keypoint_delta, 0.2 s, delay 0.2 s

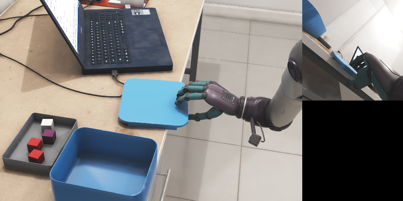R 109 714 938, -78 56 29, -57 -82 5, 44, tips 15 17 125, 21 76 126, 4 76 125, -13 75 122, -27 77 109. Camera 723, 1 59 81, 100 -2 0

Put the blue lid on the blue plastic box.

R501529470467437541505448534t500507499i500496500m500497500r500500500l500500500
